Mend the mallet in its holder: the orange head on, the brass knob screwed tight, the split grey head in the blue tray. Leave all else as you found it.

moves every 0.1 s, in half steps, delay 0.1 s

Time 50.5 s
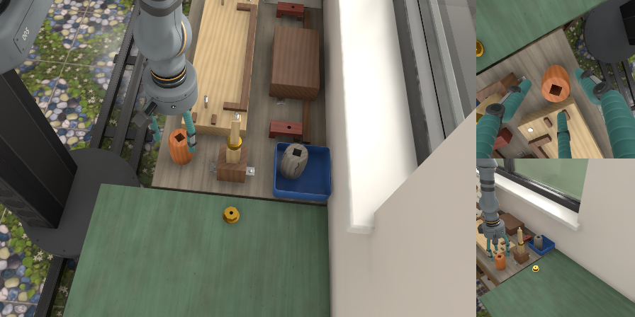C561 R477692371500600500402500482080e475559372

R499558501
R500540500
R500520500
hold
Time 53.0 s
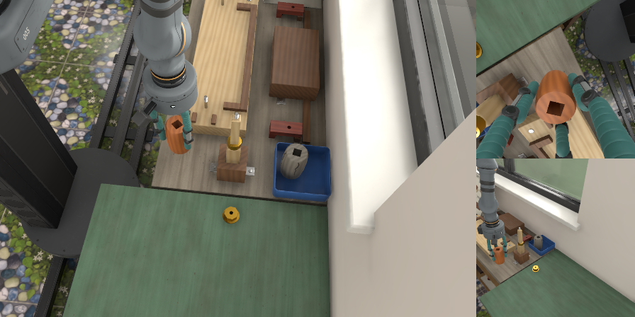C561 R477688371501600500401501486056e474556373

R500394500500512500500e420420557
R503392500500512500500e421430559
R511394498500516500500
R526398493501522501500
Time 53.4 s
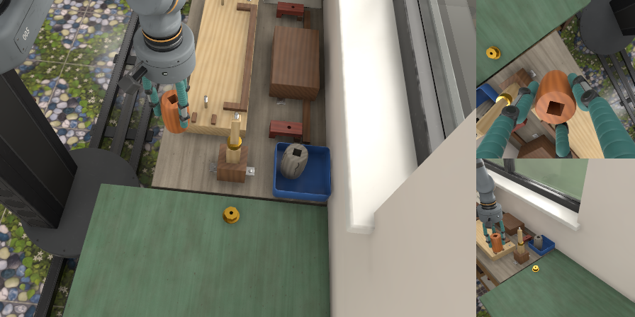C561 R477666372501600500400501495056e458538385

R543408488501530501500
R562418482500536500500
R580436478500542500500
R592454476501546499500
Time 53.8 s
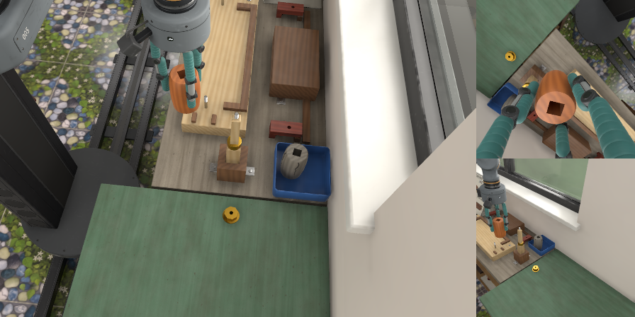C561 R485645369500600500401500516056e449531392

R595476473501546499500
R590492474500542497500
R562510482500530497500
R530522491500516497500
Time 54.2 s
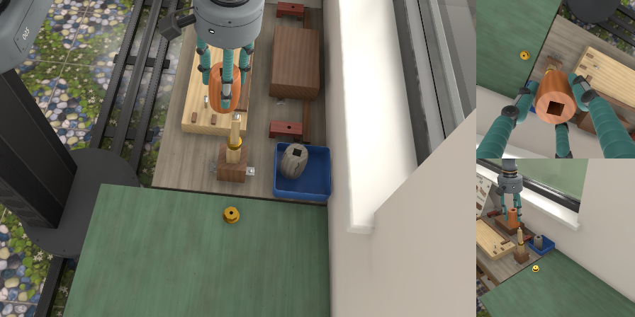C561 R504639364499600500412499548056e460536387

R510516499
R503504500
R500498500499500499500
hold
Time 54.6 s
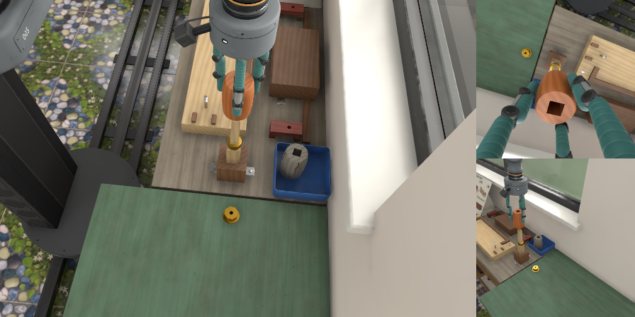C561 R508642363500600500416500554056e463538385

hold
R500514500500506500500
R500530500500510500500
R500532500
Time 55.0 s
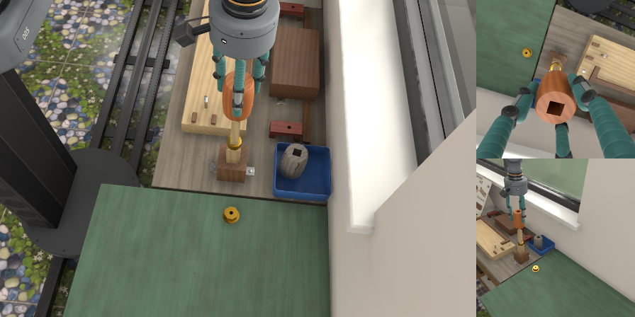C561 R508643363500600500417500555056e463539385

R500526500
R500528500500502500500
R500538500
R500552500
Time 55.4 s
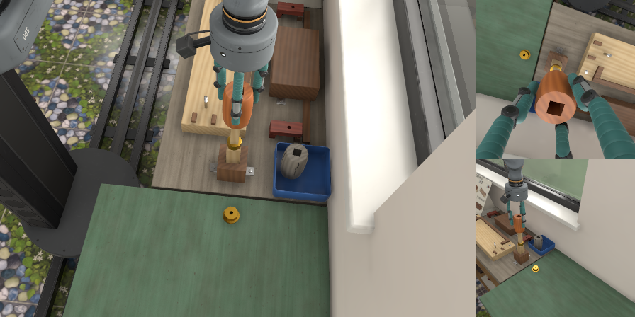C561 R508650363500600500419500558056e466541384

R500564500
R500566500
R500560500
R500544500
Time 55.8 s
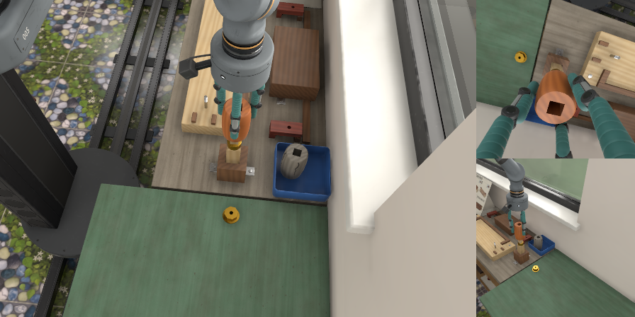C561 R509663363500600500419500558056e472548382

R497528500
R497512500
hold
hold
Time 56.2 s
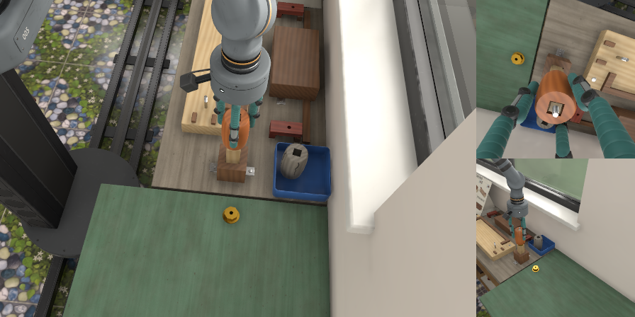C561 R508670363500600500419500558056e475551380

hold
R500504500500500500518
hold
hold
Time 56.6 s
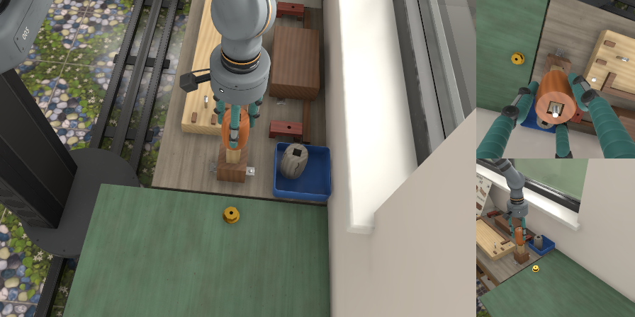C561 R508670363500600500419500558057e474551380

hold
hold
hold
R500486500500498500500
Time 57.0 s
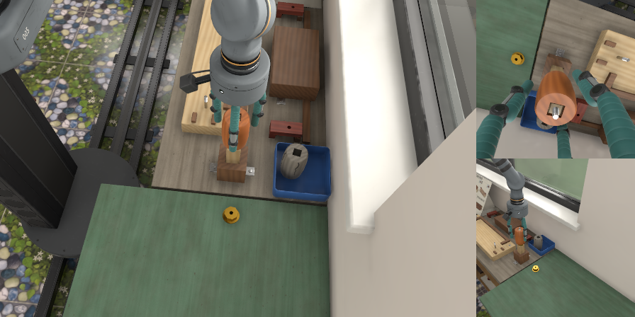C561 R508671363500600500419500558074e475551380

R500464500
R500434497500496500500
R499410496500494500500
R500414473501488501500
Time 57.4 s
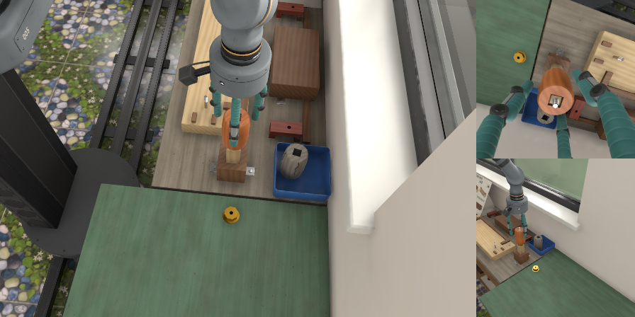C561 R508663362500600500418501557074e471547382

R499444436501480501500
R500486405501476501474e500512443
R500522397501474501500
R500552408500476500500
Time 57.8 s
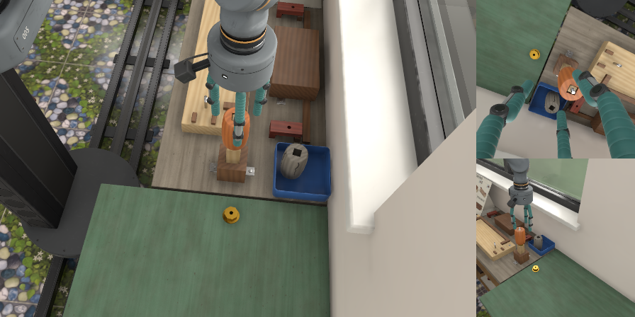C561 R508651351500600500411500546073e467543376

R499576425499480499500
R501592448499484499500
R500602467499488499500
R501608483499490499500
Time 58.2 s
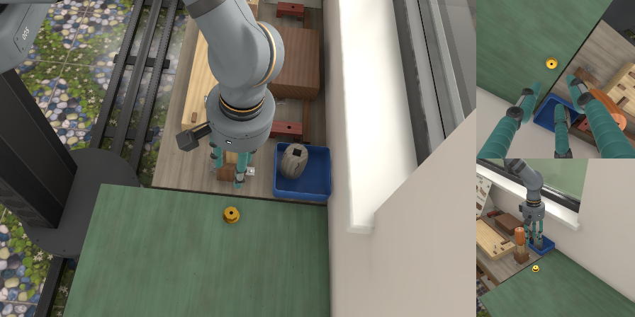C561 R508665335500600501405499531048e473554361

R500610494497494500500
R501606499497496497500
R501602501497496497500
R501586501499496499500
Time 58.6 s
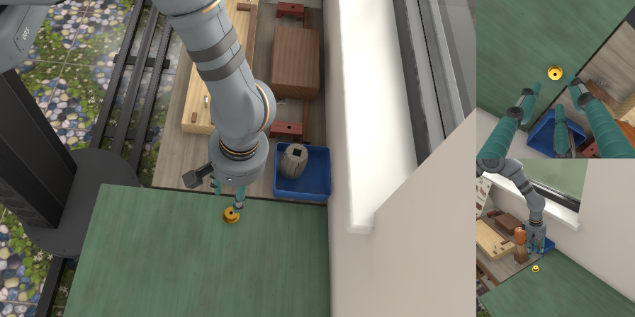C561 R508689332499600501403499526048e479569355

R501562501
R500534500499498499500
R500514500
hold
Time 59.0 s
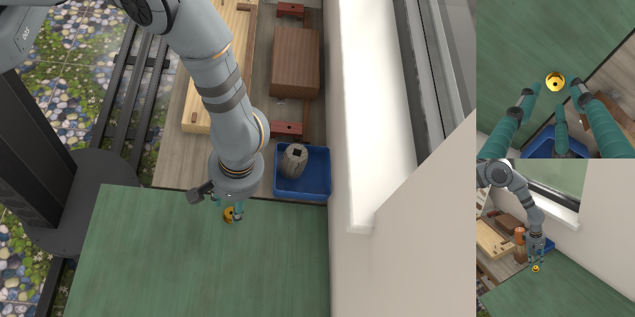C561 R508703332499600500403499524048e483580352

hold
hold
R500514500
R500526500
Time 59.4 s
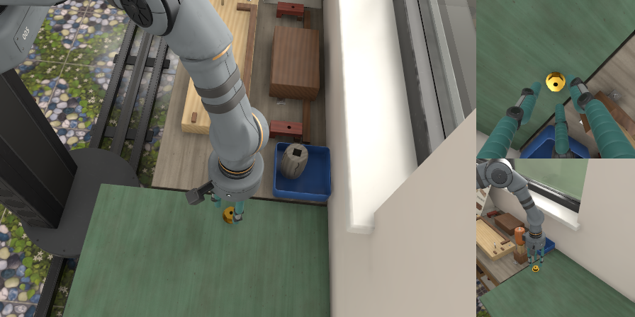C561 R508703332500600500403500523048e483580352

R500536500
R500538500
R500532500
R501524501
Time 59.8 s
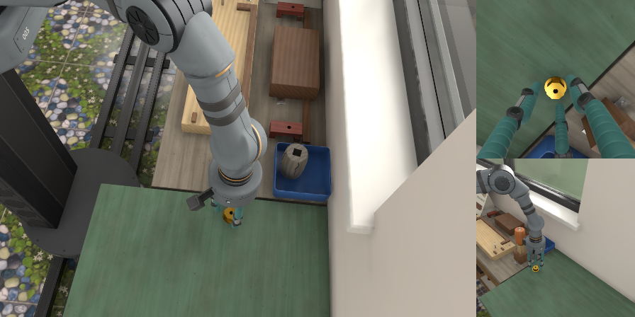C561 R508711332500600500403499524048e484586351

R500512500
hold
hold
hold
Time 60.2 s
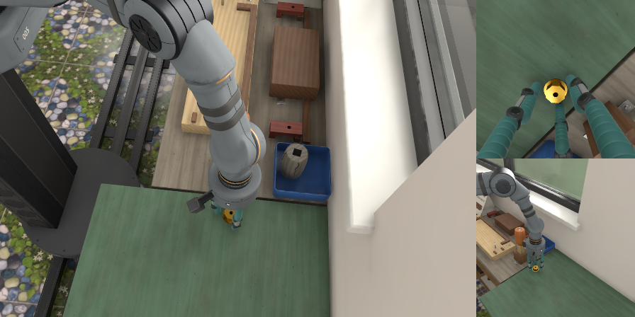C561 R508713332500600500403500524048e484589351

R501500501500500500460
R501500501500500500460
R500500500500500500460
R500500500500500500460
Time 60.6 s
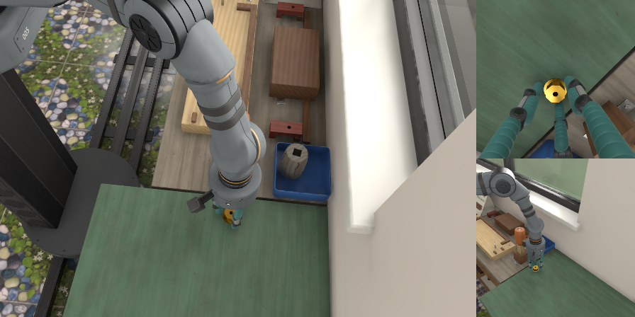C561 R508713332500600500403500524039e484589351

R500500500500500500466
hold
hold
hold
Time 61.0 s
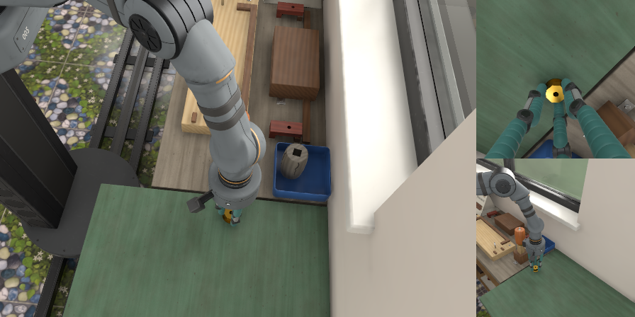C561 R508713332500600500403500524030e484589351

R500498500
R500488500
R500474500
R500464500
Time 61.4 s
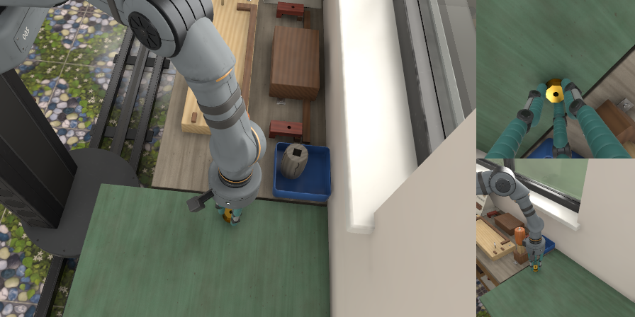C561 R508711332500600500403500524030e484588351

R500458500500498500500
R500442500500496500500e487456515
R500420500500494500500e484438515
R499404501501492501500e479426516
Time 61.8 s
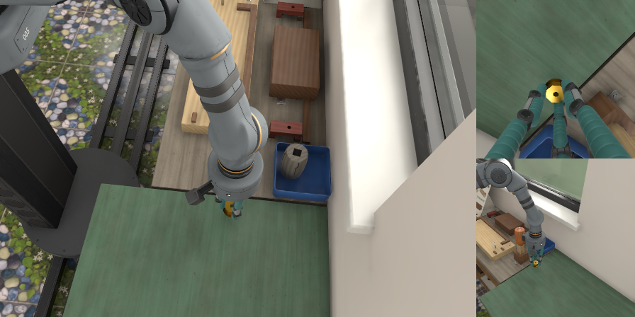C561 R508700332501600500402501522029e482580353

R499398499501492501500
R499394499501492501500
R500396503501490501500
R501396510501488501500
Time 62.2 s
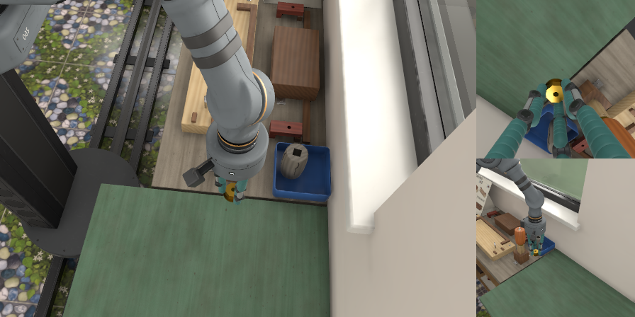C561 R508678332501600500401501515029e477563357

R501398518500486503500
R500406538500480503500
R500414557500474500500
R501430575500468500500
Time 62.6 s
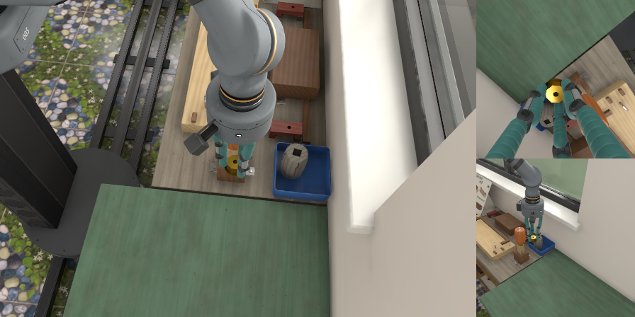C561 R508657338500600500400500502029e471549364

R502450588501464501500
R501472593501464501500
R500490586501468501500
R500510559501478501500
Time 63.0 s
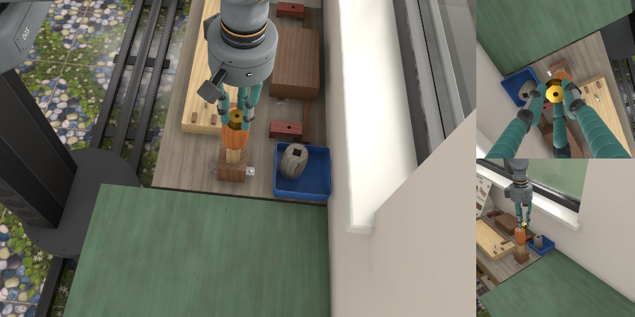C561 R508648357501600500403501477029e466540377

R502522528501488501500
R501518507
hold
hold
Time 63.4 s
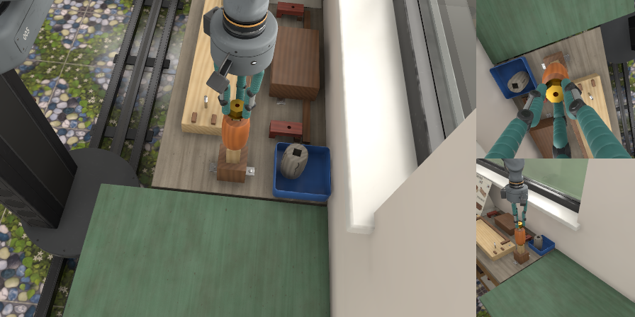C561 R509651362500600500405500469030e467540382

R499498501
hold
hold
R500508500
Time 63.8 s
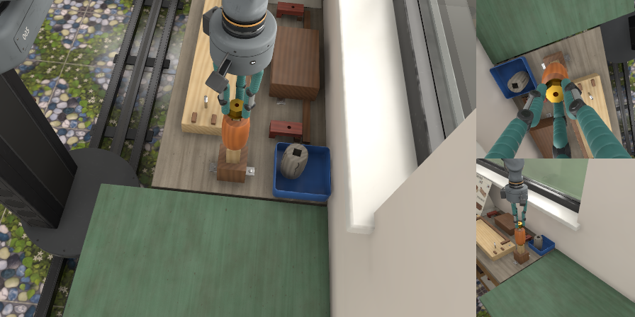C561 R508651363500600500405500469030e467540381

R500516500
R500520500
R500516500500508500500
R501508499499550499500
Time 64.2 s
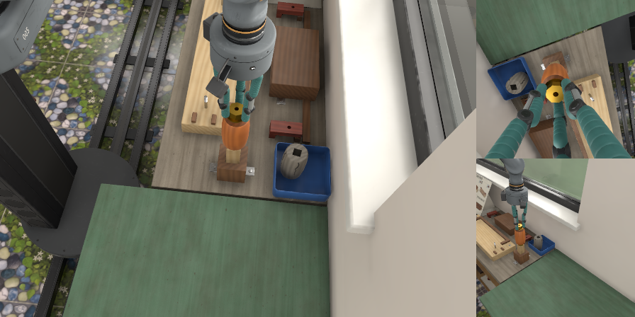C561 R508655363500600500405500470030e468541381

R500502500500594500500
R500502500500616500500e499512514
R500502500500620500500
R500502500500620500500
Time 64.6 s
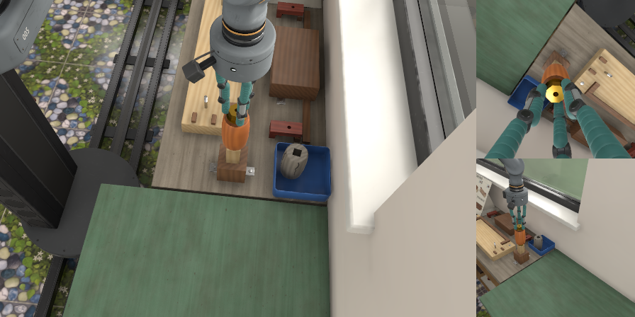C561 R509655363500600500407500537030e468543382

R500502500500620500500
R500502500501622499500
R500502500501622499500
R500502500500620500500
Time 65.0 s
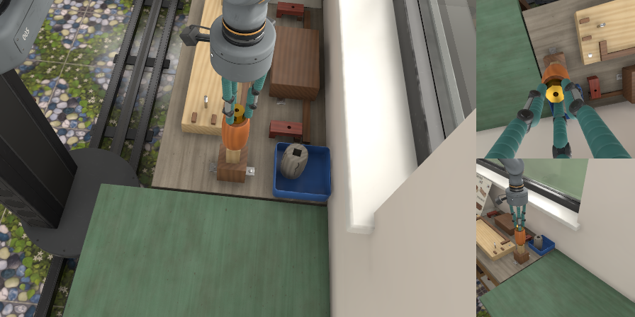C561 R508655362500600500471500596030e468544384

R500502500500620500500
R500502500501620499500
R500502500501620499500
R500502500500620500500
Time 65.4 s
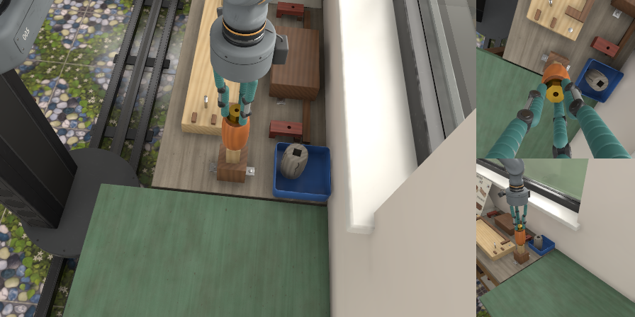C561 R508655362500600500557500582030e468546386

R500502500500618500500e494510511
R500502500500620500500
R500502500499622499500
R500502500499622499500
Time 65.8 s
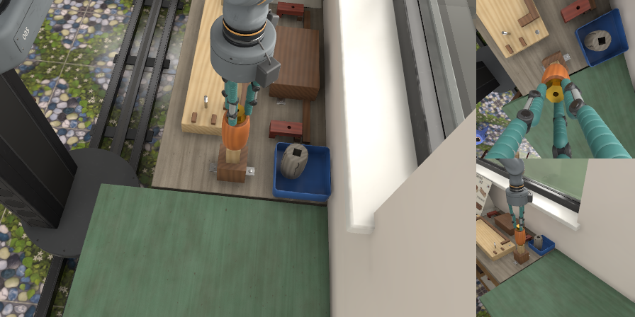C561 R508655362499600500600501507030e467548387

R500502500500620500500
R500502500500620500500
R500502500500620500500
R500502500500620500500
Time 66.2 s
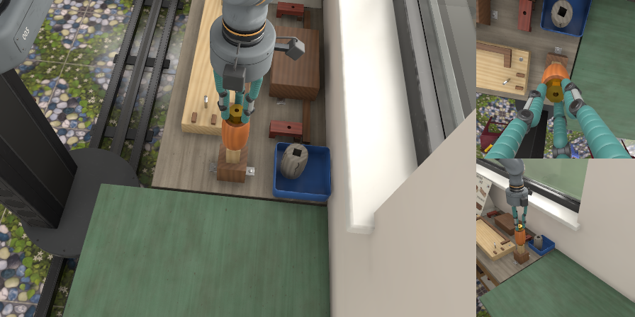C561 R508655363500600500568501426029e466549388

R500502500500620500500
R500502500500618500500
R500502500500610500500e495514507
R500502500500570500500
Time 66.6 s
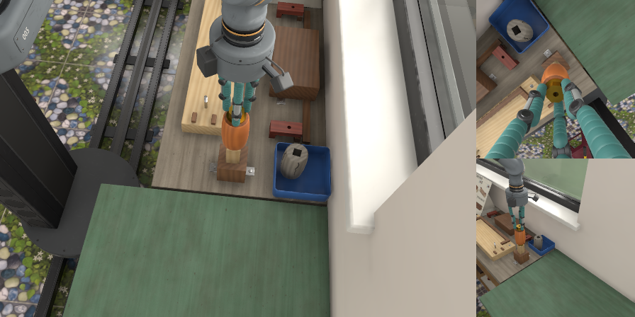C561 R508655363500600501486501401029e466551389

hold
R501502499500504500500
hold
hold
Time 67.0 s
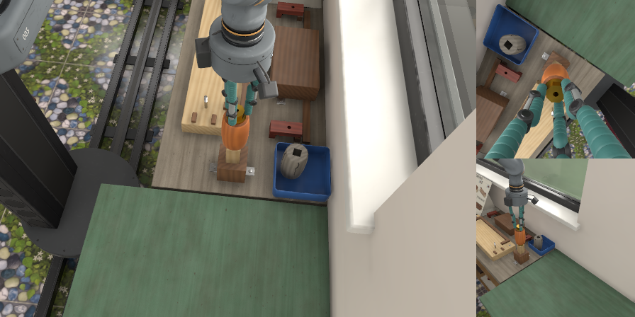C561 R508655363500600500466500406029e465552390

R500502500500500500510
hold
hold
hold
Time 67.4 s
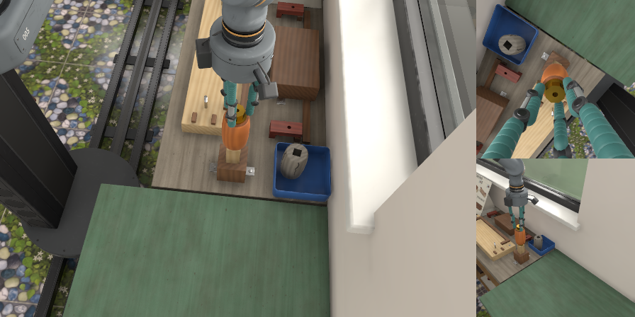C561 R508656363500600501465500406039e465552390

R500500500499490499500
R500500500499450499500
R500500500499408501500
R501500499499386501500
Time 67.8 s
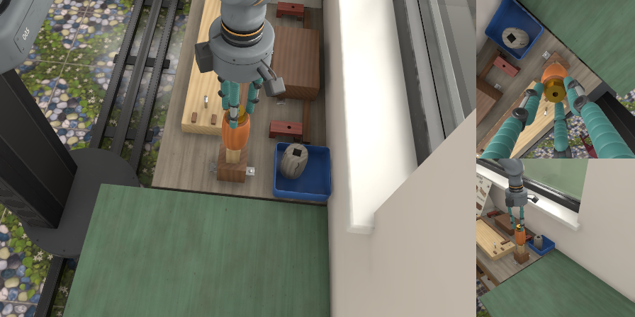C561 R508655363500600500490500401040e465552390

R501500499500382500500
R500498500500380500500
R500498500500380500500
R499500501500382500500
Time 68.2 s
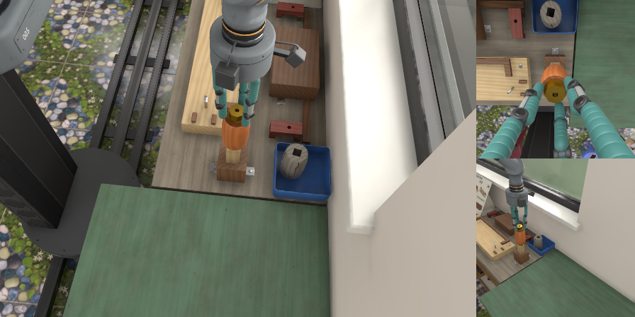C561 R508655363500600500570500429040e466550389

R500500500500382500500
R500500500500382500500
R500500500500382500500
R501500499500382500500e502496496
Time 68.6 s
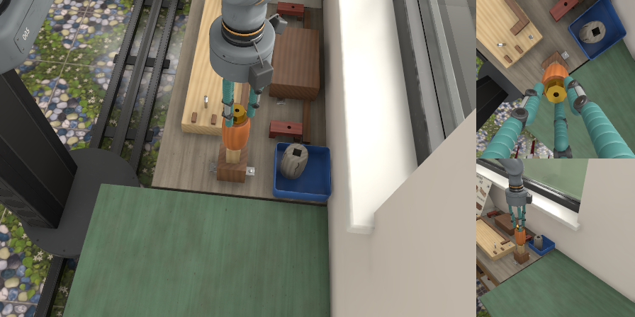C561 R508655363500600500600500509040e467548387

R500500500500382500500
R499500501499382501500
R500498500499382501500
R501500499500382500500
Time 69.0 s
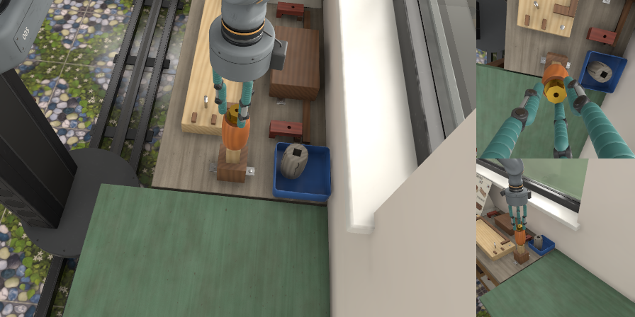C561 R508655363500600499556501583040e467546387

R500500500501382501500
R500500500500382500500
R500500500500382500500
R500498500500382500500
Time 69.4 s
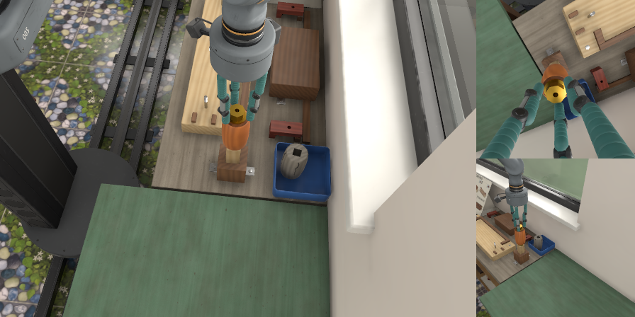C561 R508655363500600500471500596040e468544385

R500498500500384500500e502498496
R500500500499382501500
R499500501499382501500
R500500500500382500500
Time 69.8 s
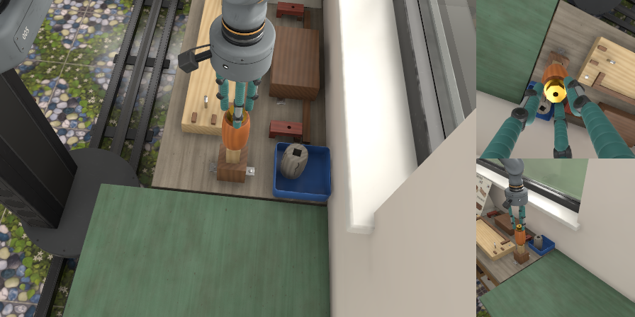C561 R509655363500600500408500539040e468543383

R500500497500386500500
R499500499500412500500
R500500500500442500460
R501500501500470500500
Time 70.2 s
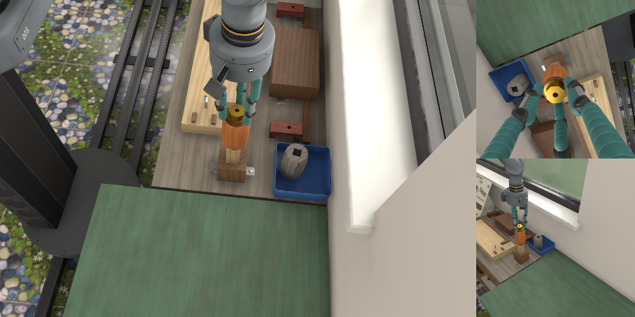C561 R508655362500600500405500468039e468542381

hold
hold
hold
hold
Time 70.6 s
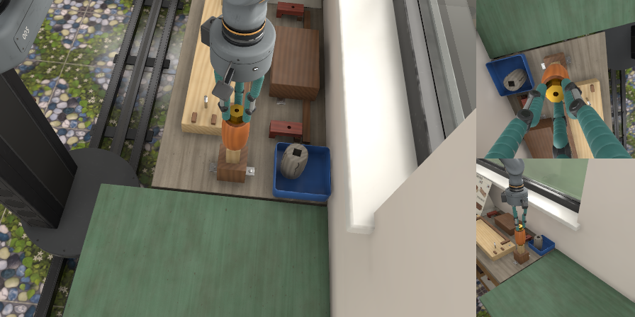C561 R509655363500600500408500460030e469542381

R500500500500508500500
R500500500500550500500
R500500500500594500500
R500500500500616500500
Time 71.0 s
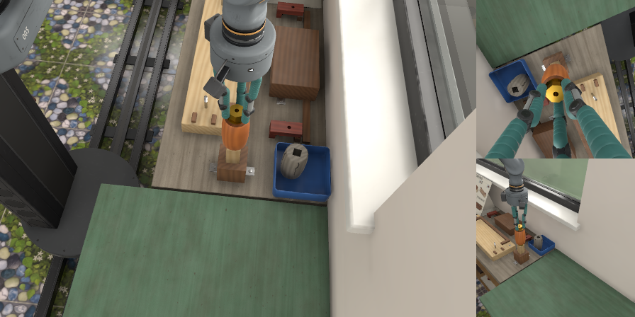C561 R509655363500600500401500484030e469542381

R500500500500620500500
R500500500501620499500
R500500500501620499500e495510513
R500500500501620499500
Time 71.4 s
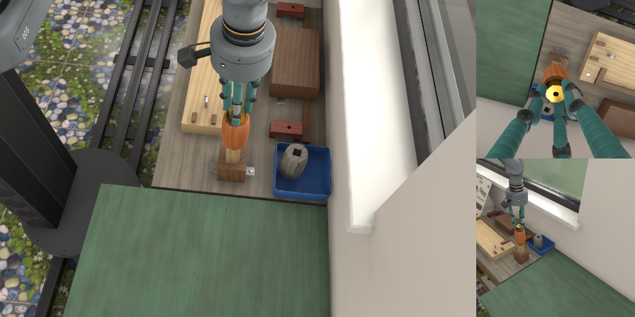C561 R508655362500600500425500566029e468543383

R499500501500620500500
R500500500501620499500
R500500500501620499500
R500500500501620499500
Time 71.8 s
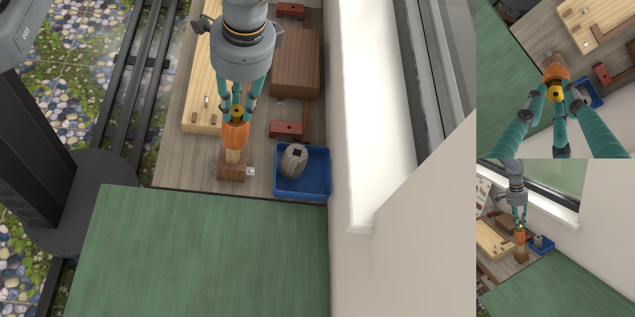C561 R508655362500600500505500600029e468545385

R501500501500620500500
R501500501500620500500
R500500500499620499500
R500500500500622497500
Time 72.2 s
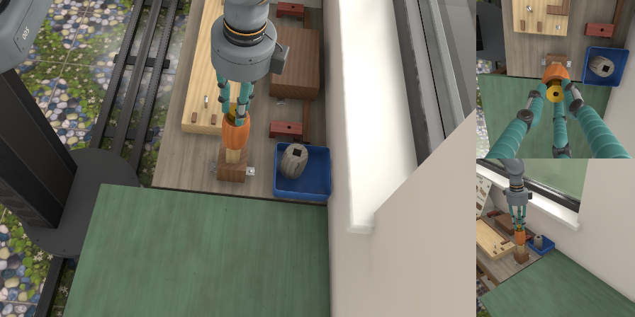C561 R508655363499600500582501558029e468547386

R500500500499620499500
R501500499500620500500e492510510
R501500499499620499500
R500500500499620499500
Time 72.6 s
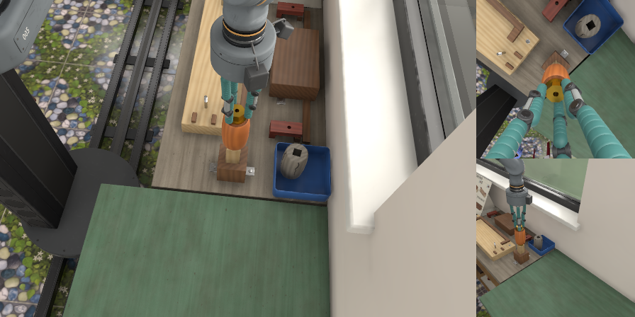C561 R508655363499600501596501473029e467549387

R500500500499620499500
R501500499500620500500
R501500499500620500500
R499500499500620500500
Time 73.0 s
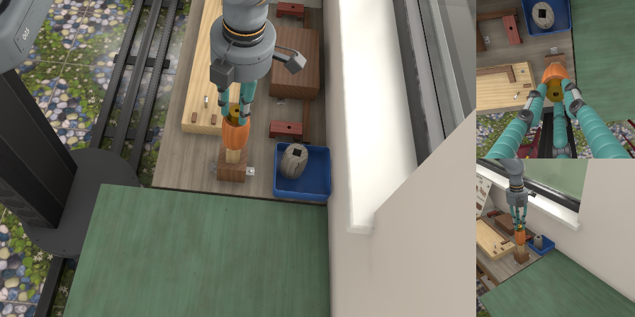C561 R509655363500600501538501408029e466550389

R499500499500610500500
R499500499500570500500
R500500500
R500500500500504500500
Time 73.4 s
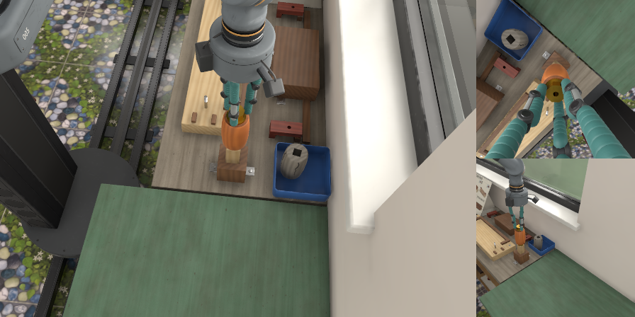C561 R508655363500600501476501403029e465551389

hold
R500500500500500500510
hold
hold
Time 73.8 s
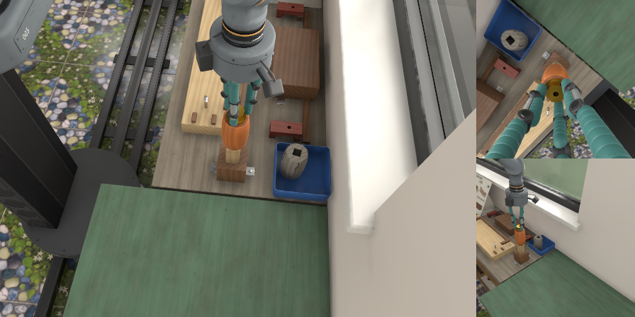C561 R508655363500600501475501403031e465551389

hold
R500500500500492500500
R500500500499452501500
R500500500497406500500e498498504
